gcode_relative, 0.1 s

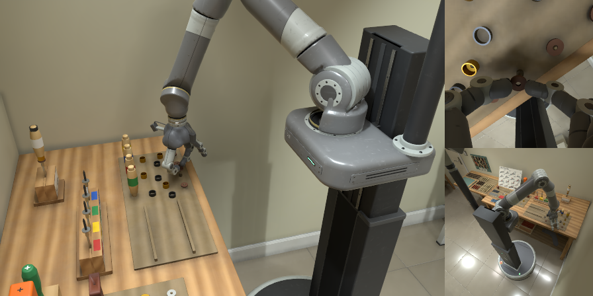R 402 -343 895, 0 -1 -100, -73 -69 0, 15, tips 0 -21 158, 30 112 166, 0 18 160, -30 112 166. Base. Camera 630 819 1721, -26 -80 -54, -95 30 1

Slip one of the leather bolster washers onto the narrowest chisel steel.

G91 G1 X9.5 Y10.7 Z14.2 A0.0 B0.0 C0.0 S0.3
